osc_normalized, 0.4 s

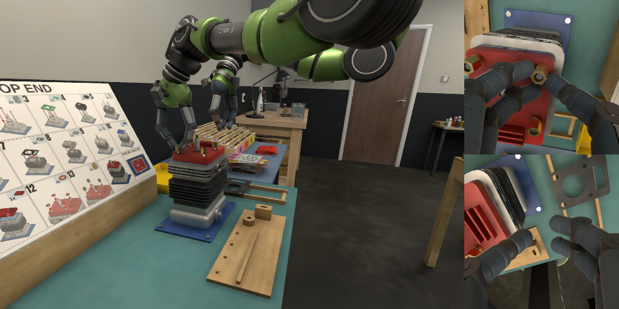R 537 -185 243, 0 0 -100, -18 -98 0, 16, tips 0 -17 146, 12 16 147, -12 16 147. L 582 -18 214, -12 4 -99, 99 8 -12, 5, tips 0 11 146, 12 -15 147, -12 -7 147. Base. Camera 252 468 354, 35 -90 -27, -93 -37 4

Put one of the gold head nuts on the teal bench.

[0.000, 0.000, 0.000, 0.000, 0.000, 0.000, 0.74, 0.000, 0.000, 0.000, 0.000, 0.000, 0.000, 0.000, 0.000, 0.000, 0.009, 0.014, 0.011, 0.008, -0.003, 0.652, 1.00, 0.000, -0.186, -0.109, 0.000, 0.155, -0.076, 0.000, 0.124, -0.079, 0.000, 0.000, 0.000]
